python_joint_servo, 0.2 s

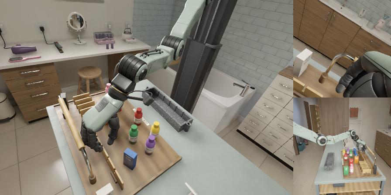R joints -20 50 50 -11 -64 29, 842 273 99, 1 12 -99, 100 -8 0, 18, tips 20 38 148, 27 75 150, 5 74 150, -16 76 146. Torso joints 699. Base. Camera 966 550 527, -57 -55 -61, -75 65 12
arm.servo_j([-0.355, 0.876, 0.867, -0.185, -1.114, 0.500])
arm.gripper.move(0.018)
arm.move_thumb(0.020, 0.038, 0.148)
arm.move_index(0.027, 0.075, 0.150)
arm.move_middle(0.005, 0.074, 0.150)
arm.move_ring(-0.016, 0.076, 0.146)
torso.move(0.699)
base.move(0.000, 0.000, 0.000)

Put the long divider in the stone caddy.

arm.servo_j([-0.355, 0.871, 0.847, -0.186, -1.088, 0.505])
arm.gripper.move(0.019)
arm.move_middle(0.005, 0.075, 0.150)
arm.move_ring(-0.016, 0.075, 0.146)
